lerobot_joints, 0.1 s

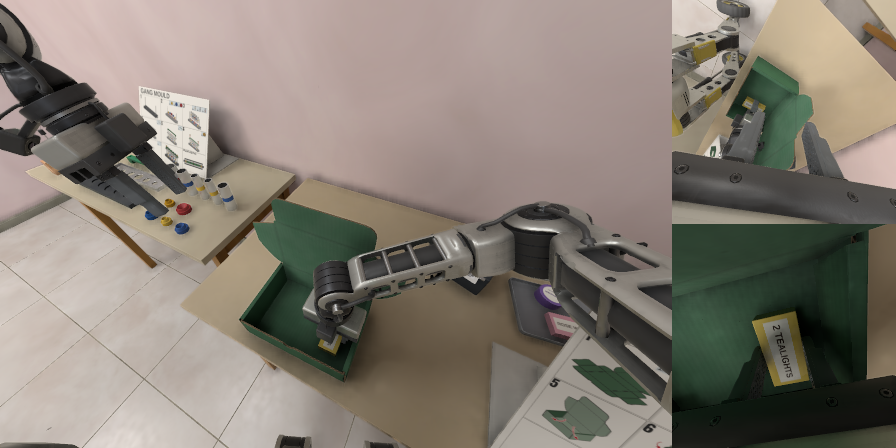R joints 70 10 -109 104 -115 74 -58, 294 16 21, 0 0 -100, -36 -93 0, 41. L joints 94 74 -76 109 -67 94 -50, 383 284 320, 0 -35 -94, 100 1 0, 44. Torso joints 469. Base. Head 3 46. Camera 121 4 543, 70 4 -72, 5 -100 0
{"right_j1.pos": 70.2, "right_j2.pos": 10.5, "right_j3.pos": -108.9, "right_j4.pos": 104.2, "right_j5.pos": -115.4, "right_j6.pos": 74.2, "right_j7.pos": -58.1, "right_grip.pos": 37, "left_j1.pos": 94.0, "left_j2.pos": 74.2, "left_j3.pos": -76.4, "left_j4.pos": 109.4, "left_j5.pos": -66.7, "left_j6.pos": 93.7, "left_j7.pos": -50.3, "left_grip.pos": 40, "t1.pos": 468.5, "forward.pos": 0.0, "left.pos": 0.0, "turn_left.pos": 0.0, "pan.pos": 2.9, "tilt.pos": 45.8}

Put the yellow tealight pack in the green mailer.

{"right_j1.pos": 70.2, "right_j2.pos": 10.5, "right_j3.pos": -108.9, "right_j4.pos": 104.2, "right_j5.pos": -115.5, "right_j6.pos": 74.2, "right_j7.pos": -58.1, "right_grip.pos": 51, "left_j1.pos": 94.0, "left_j2.pos": 74.1, "left_j3.pos": -76.4, "left_j4.pos": 109.4, "left_j5.pos": -66.7, "left_j6.pos": 93.7, "left_j7.pos": -50.3, "left_grip.pos": 40, "t1.pos": 468.5, "forward.pos": 0.0, "left.pos": 0.0, "turn_left.pos": 0.0, "pan.pos": 3.0, "tilt.pos": 45.7}
